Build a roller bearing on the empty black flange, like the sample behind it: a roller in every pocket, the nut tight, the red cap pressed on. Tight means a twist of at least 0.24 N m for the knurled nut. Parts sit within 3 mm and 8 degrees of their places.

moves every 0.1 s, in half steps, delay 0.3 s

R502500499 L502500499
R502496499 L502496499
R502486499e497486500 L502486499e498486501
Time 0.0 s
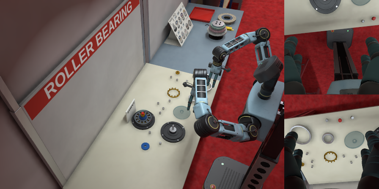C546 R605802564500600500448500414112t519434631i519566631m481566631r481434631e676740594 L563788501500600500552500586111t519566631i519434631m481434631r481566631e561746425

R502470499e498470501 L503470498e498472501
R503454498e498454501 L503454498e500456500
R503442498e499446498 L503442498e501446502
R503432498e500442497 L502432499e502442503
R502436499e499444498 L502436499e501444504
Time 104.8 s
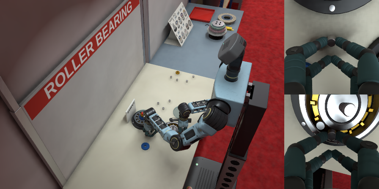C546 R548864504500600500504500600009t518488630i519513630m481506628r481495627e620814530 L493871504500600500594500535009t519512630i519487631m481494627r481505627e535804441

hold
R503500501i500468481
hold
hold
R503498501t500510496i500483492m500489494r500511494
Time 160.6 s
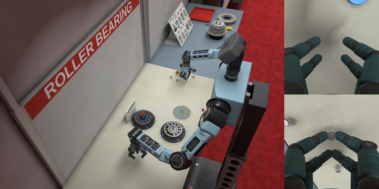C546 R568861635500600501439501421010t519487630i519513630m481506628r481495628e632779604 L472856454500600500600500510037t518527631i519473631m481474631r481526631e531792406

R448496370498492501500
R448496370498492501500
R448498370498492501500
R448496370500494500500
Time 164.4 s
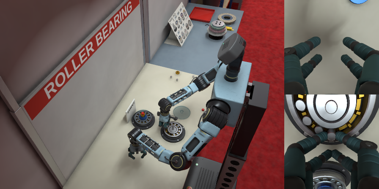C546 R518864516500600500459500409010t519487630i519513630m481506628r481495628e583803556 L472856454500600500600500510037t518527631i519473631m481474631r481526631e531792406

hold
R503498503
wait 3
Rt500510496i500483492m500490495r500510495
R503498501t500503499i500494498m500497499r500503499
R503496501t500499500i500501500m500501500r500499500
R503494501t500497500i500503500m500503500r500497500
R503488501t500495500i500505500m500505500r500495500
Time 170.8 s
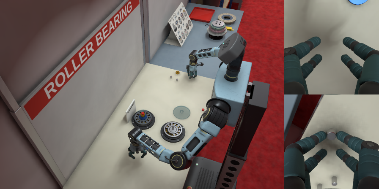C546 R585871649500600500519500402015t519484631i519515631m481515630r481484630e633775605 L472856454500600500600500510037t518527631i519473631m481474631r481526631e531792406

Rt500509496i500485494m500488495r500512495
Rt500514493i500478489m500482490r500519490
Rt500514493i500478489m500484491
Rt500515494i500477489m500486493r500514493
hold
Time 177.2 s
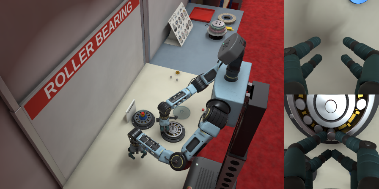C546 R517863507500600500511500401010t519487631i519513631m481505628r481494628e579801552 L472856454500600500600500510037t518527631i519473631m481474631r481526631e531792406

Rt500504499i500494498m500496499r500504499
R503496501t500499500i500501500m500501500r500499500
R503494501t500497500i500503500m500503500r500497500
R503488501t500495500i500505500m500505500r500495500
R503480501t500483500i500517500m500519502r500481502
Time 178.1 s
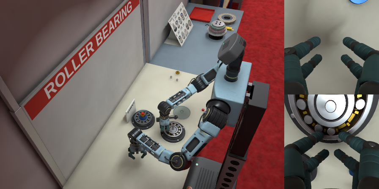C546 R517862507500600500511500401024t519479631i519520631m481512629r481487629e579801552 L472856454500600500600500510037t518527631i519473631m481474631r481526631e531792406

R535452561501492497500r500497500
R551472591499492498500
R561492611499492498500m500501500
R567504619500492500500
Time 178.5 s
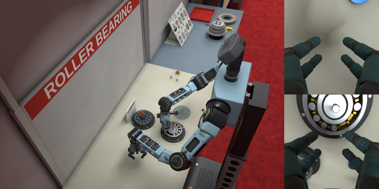C546 R519852510499600500513500401045t519470631i519530631m481529631r481472631e579800555 L472856454500600500600500510037t518527631i519473631m481474631r481526631e531792406

R568510621502492499500
R570512620501490497500
R568512621501490497500
R568510621501490497500
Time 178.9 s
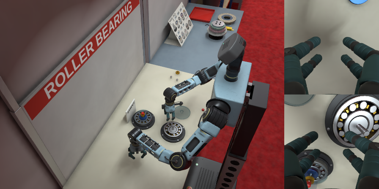C546 R528850528499600500517500401045t519470631i519530631m481530631r481470631e589802570 L472856454500600500600500510037t518527631i519473631m481474631r481526631e531792406

R568510621502492499500
R567510619500492500500
R567510619500492500500
R567510619500492500500
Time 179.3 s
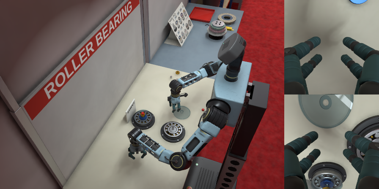C546 R539852548500600500523500403045t519470631i519530631m481530631r481470631e604799585 L472856454500600500600500510037t518527631i519473631m481474631r481526631e531792406

R567510619502492499500
R567510619501492497500
R567508619502492499500
R567508619500490500500
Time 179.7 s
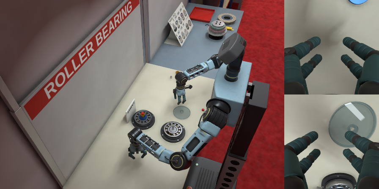C546 R550854568499600500527500404045t519470631i519530631m481530631r481470631e619790597 L472856454500600500600500510037t518527631i519473631m481474631r481526631e531792406

R567508617500490500500
R567508617500492500500
R567508617502492499500
R567508617502492499500
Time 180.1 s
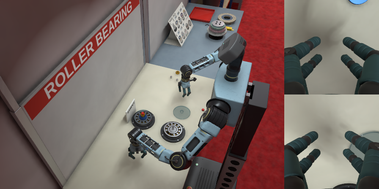C546 R562856589500600500532500405045t519470631i519530631m481530631r481470631e631778604 L472856454500600500600500510037t518527631i519473631m481474631r481526631e531792406

R565508613502492499500
R562508606500492500500
R553510592500492500500
R544514577502492499500
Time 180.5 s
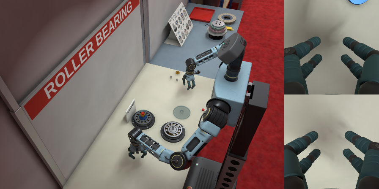C546 R572858609500600500537500407045t519470631i519530631m481530631r481470631e638766608 L472856454500600500600500510037t518527631i519473631m481474631r481526631e531792406

R532518554502492499500
R522522534
R512518517
hold
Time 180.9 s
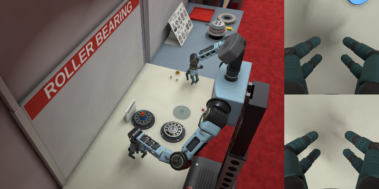C546 R581860624500600500542500409045t519470631i519530631m481530631r481470631e641760608 L472856454500600500600500510037t518527631i519473631m481474631r481526631e531792406

hold
hold
hold
hold
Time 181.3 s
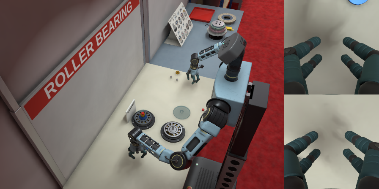C546 R583863628500600500543500410045t519470631i519530631m481530631r481470631e641761608 L472856454500600500600500510037t518527631i519473631m481474631r481526631e531792406

hold
R500498496
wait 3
B501499501
B508494510
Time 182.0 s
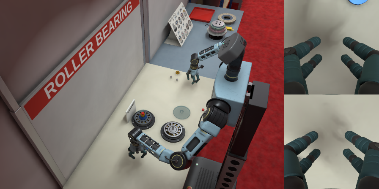C546 R583863627500600500543500410045t519470631i519530631m481530631r481470631e641761608 L472856454500600500600500510037t518527631i519473631m481474631r481526631e531792406

B519485526
B530477539
B535473544
B532476540
R498500501 B521484528
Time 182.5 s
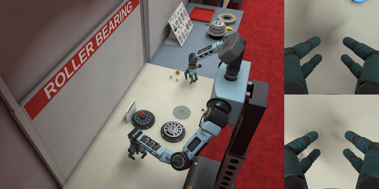C546 R579862628500600500545500411045t519470631i519530631m481530631r481470631e634761613 L472855453500600500599500512037t518527631i519473631m481474631r481526631e532792408

hold
hold
hold
hold
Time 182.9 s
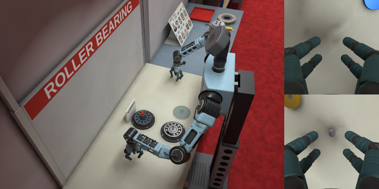C546 R549864641501600499556499417045t519470631i519530631m481530631r481470631e610761629 L466856454501600499597500525037t518527631i519473631m481474631r481526631e533792413

hold
hold
hold
hold
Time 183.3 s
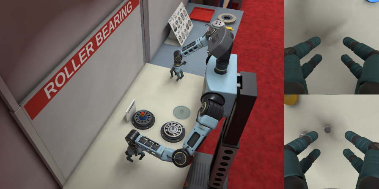C546 R551862638500600501556500417045t519470631i519530631m481530631r481470631e610761629 L468855450500600500597500525037t518527631i519473631m481474631r481526631e533792412

hold
hold
hold
hold
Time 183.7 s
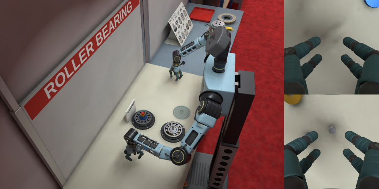C546 R550863639501600500556500417045t519470631i519530631m481530631r481470631e610761629 L467856452500600499597500525037t518527631i519473631m481474631r481526631e533792413

R498514501
R498526499500498500500
R499534498
R499536498
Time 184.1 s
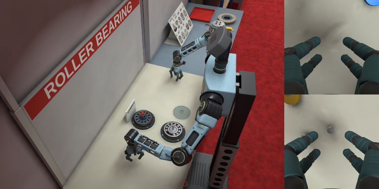C546 R550863639500600500556500417045t519470631i519530631m481530631r481470631e610761629 L467856451500600500597500525037t518527631i519473631m481474631r481526631e533792413

R499530498501500502500
R499524498
R501516498
R502508499
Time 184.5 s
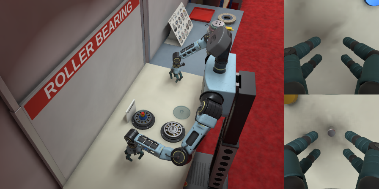C546 R550868639501600500557499418045t519470631i519530631m481530631r481470631e609766628 L467856451500600500597500525037t518527631i519473631m481474631r481526631e533792413

R502502499
hold
hold
Rt500512500i500487499m500488500r500512500
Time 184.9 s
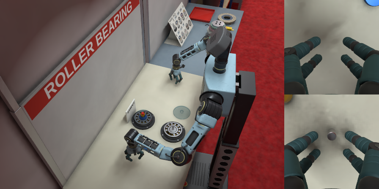C546 R549871639500600500557500418045t519470631i519530631m481530631r481470631e608769627 L467856451500600500597500525037t518527631i519473631m481474631r481526631e533792413

hold
Rt500512500i500487500m500488500r500512500
Rt500511500i500489500m500489500r500511500
Rt500504499i500494498m500494498r500506498
Rt500504500i500496500m500496500r500504500
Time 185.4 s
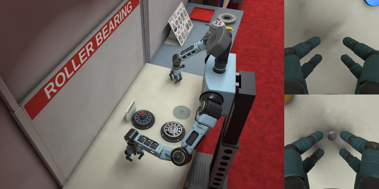C546 R549871639500600500557500418029t519478631i519523631m481523631r481477631e608769627 L467856451500600500597500525037t518527631i519473631m481474631r481526631e533792413

Rt500504499i500494498m500495499r500505499
Rt500510497i500486495m500488496r500512496
Rt500514494i500478490m500481491r500519491
Rt500514493i500478489m500483491r500517491
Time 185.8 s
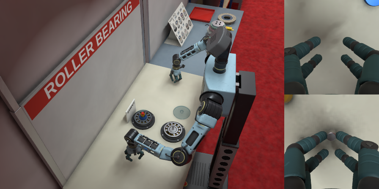C546 R549871639500600500557500418014t519485631i519515631m481513630r481487630e608769627 L467856451500600500597500525037t518527631i519473631m481474631r481526631e533792413

Rt500515494i500476489m500486493r500514493
hold
Rt500514494
hold
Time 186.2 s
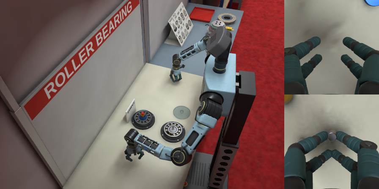C546 R549871639500600500557500418010t519488630i519514631m481506628r481494628e608769627 L467856451500600500597500525037t518527631i519473631m481474631r481526631e533792413

hold
R501496498t500514494i500478490m500488494r500512494
R501492498
R502486499t500513494i500479490m500489494
R502480499r500511494
R501466496
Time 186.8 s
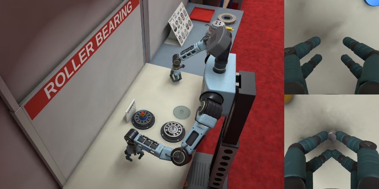C546 R549871639500600500557500418010t519487631i519513631m481505628r481494628e608769627 L467856451500600500597500525037t518527631i519473631m481474631r481526631e533792413

R499450488
R494438462
R488438431i500478489m500488493r500512493
R482452399
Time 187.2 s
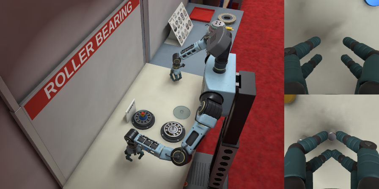C546 R549868639500600500557500418010t519488631i519514631m481506628r481494628e609766628 L467856451500600500597500525037t518527631i519473631m481474631r481526631e533792413

R478470378
R473482367
R472488363t500514494i500477488m500487493r500513493
R471490361500498500500i500476488
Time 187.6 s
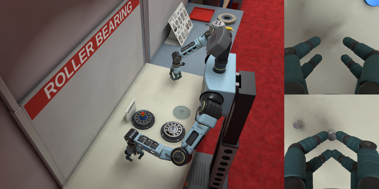C546 R548860632500600500557500418010t519488630i519514631m481505628r481494628e610760629 L467856451500600500597500525037t518527631i519473631m481474631r481526631e533792413

R473490360
R473488360
R473488360
R472488363498500501500
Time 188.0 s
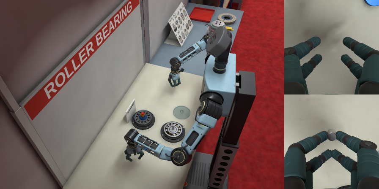C546 R542856607500600500557500418010t519488631i519513631m481505628r481494628e608767627 L467856451500600500597500525037t518527631i519473631m481474631r481526631e533792413

R472490363
R472490363
R473490360
R473488360
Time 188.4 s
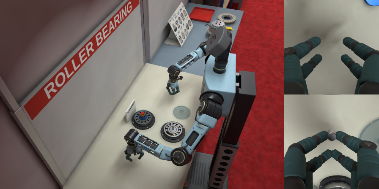C546 R538855586500600501558501418010t519488631i519513631m481505628r481494628e601781622 L467856451500600500597500525037t518527631i519473631m481474631r481526631e533792413

R473488360498498501500
R474488362
R474488362
R474490362
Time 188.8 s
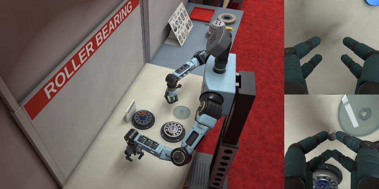C546 R532853560500600500557500418010t519488631i519513631m481505628r481494628e590795610 L467856451500600500597500525037t518527631i519473631m481474631r481526631e533792413

R474490362
R474488364
R475488366
R476496370
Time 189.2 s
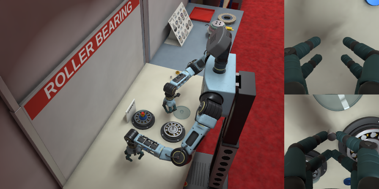C546 R528852536501600500558500419010t519488631i519513631m481505628r481494628e577803594 L467856451500600500597500525037t518527631i519473631m481474631r481526631e533792413

R476506380
R484526407499498502500
R489544437
R495550466
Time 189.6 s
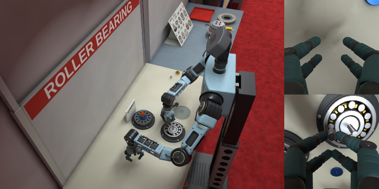C546 R523850516501600500558500419010t519488631i519513631m481505628r481494628e566805575 L467856451500600500597500525037t518527631i519473631m481474631r481526631e533792413

R500546485
R501530498498500501500
hold
hold
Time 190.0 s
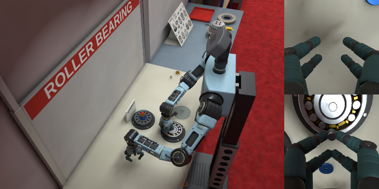C546 R520856500500600501559500419010t519488631i519513631m481505628r481494628e563804563 L467856451500600500597500525037t518527631i519473631m481474631r481526631e533792413

hold
hold
hold
hold
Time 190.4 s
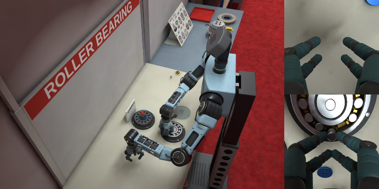C546 R520860499500600500559500419010t519488631i519513631m481505628r481494628e563804562 L467856451500600500597500525037t518527631i519473631m481474631r481526631e533792413

R503500503
R503500505
hold
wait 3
R502502501
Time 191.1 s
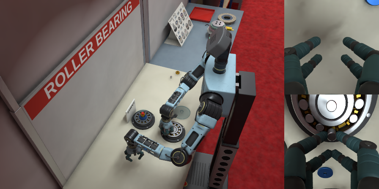C546 R520860500500600500559500419010t519488631i519513631m481505628r481494628e563805563 L467856451500600500597500525037t518527631i519473631m481474631r481526631e533792413

R502506501
R502510501
R502512501
R504512501
R504512501
